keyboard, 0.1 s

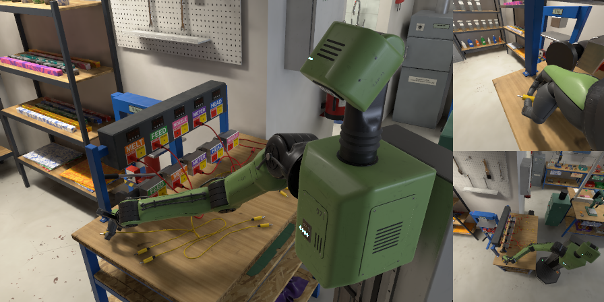R -432 834 985, -52 85 -5, -10 0 100, 1, tips 18 34 107, 18 56 108, 6 45 63, -10 43 56. Base. Camera 855, -2 47 88, 100 3 0

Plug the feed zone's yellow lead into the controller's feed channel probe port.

> d3 f7 s1 q1 x1
